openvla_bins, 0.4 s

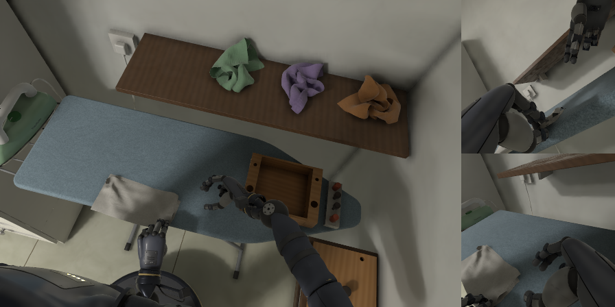R -69 126 905, -80 36 48, -13 -88 46, 40, tips 15 19 124, 24 74 126, 6 74 125, -10 40 66, -22 39 59. L -202 214 938, 0 -48 88, -8 87 48, 0, tips 14 -33 125, 23 -49 125, 7 -46 124, -10 -42 57, -22 -42 51. Base. Camera 1833, 7 -47 -88

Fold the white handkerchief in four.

128 128 127 128 128 128 106 128 128 128 128 128 128 128 128 128 128 128 128 128 128 128 128 127 126 127 128 129 0 128 127 128 128 128 128 127 129 128 128 127 127 128 128 128 128 128 128
